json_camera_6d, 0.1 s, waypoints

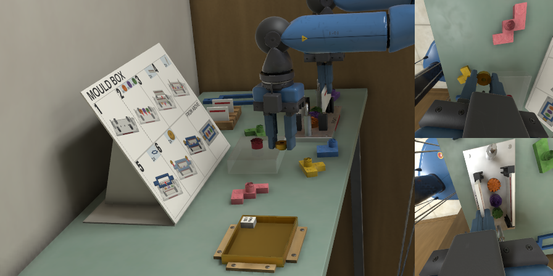R 297 -125 1723, 10 94 32, -96 0 29, 5. L 154 9 1428, 10 94 32, -89 -6 44, 29. Base. Camera 565, -10 -94 -32
{"right": {"position": [0.297, -0.125, 1.723], "rotation": [-0.275, 0.337, -0.900, -0.956, 0.004, 0.293], "gripper": 0.005}, "left": {"position": [0.154, 0.009, 1.428], "rotation": [-0.434, 0.336, -0.836, -0.895, -0.056, 0.443], "gripper": 0.029}, "base": [0.000, 0.000, 0.000]}

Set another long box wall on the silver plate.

{"right": {"position": [0.299, -0.101, 1.731], "rotation": [-0.278, 0.338, -0.899, -0.955, 0.001, 0.296], "gripper": 0.000}, "left": {"position": [0.155, 0.008, 1.429], "rotation": [-0.440, 0.334, -0.834, -0.892, -0.056, 0.448], "gripper": 0.026}, "base": [0.000, 0.000, 0.000]}
